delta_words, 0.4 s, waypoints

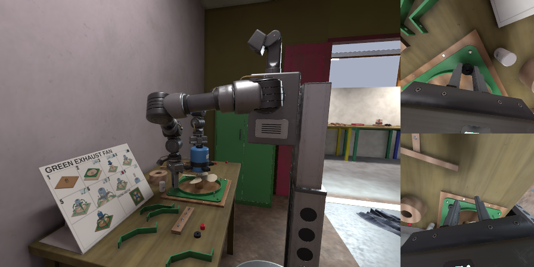R -11 318 1238, 2 100 -8, 97 0 26, 34. L -129 399 938, 0 100 0, -49 0 87, 24. Base. Camera 459, 0 14 99, 100 0 0

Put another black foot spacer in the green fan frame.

R right 0 L down 11 tipaway 0 close 24 B500500500
